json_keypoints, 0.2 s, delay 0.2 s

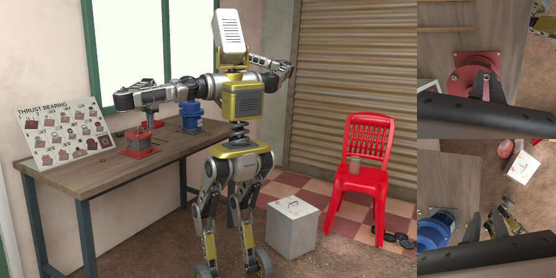R 419 -250 263, 0 0 -100, -67 -75 0, 24. L 258 354 141, 0 -1 -100, -96 -27 0, 12. Base. Camera -1360 750 591, 87 -39 -31, -41 -91 0
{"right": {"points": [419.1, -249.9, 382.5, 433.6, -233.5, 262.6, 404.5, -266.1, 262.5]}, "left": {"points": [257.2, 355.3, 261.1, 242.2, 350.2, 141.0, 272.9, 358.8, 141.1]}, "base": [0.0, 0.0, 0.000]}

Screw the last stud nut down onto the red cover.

{"right": {"points": [419.5, -250.0, 382.2, 434.1, -233.7, 262.2, 405.0, -266.3, 262.2]}, "left": {"points": [242.4, 363.9, 256.1, 233.0, 360.4, 136.1, 251.6, 367.7, 136.1]}}
